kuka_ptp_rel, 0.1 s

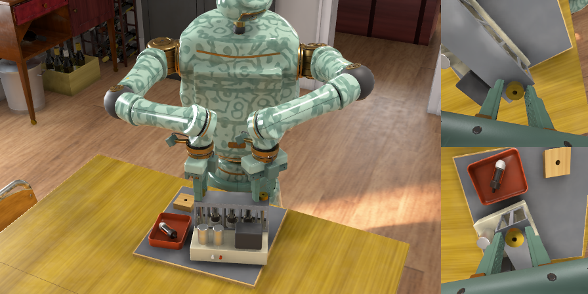R joints 102 17 -81 79 -136 122 121, 574 -69 168, 0 -1 -100, -98 19 0, 33. L joints 119 20 -107 82 -103 96 -117, 575 94 170, 0 0 -100, -56 83 0, 33. Torso joints 211. Base. Camera 1740 94 1042, -84 -8 -53, -9 100 0

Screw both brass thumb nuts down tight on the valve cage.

R: PTP_REL {A1 0.93, A2 0.07, A3 -1.65, A4 -0.14, A5 2.13, A6 -1.77, A7 -10.60}
L: PTP_REL {A1 -0.84, A2 0.17, A3 0.95, A4 -0.16, A5 -1.14, A6 0.77, A7 11.24}
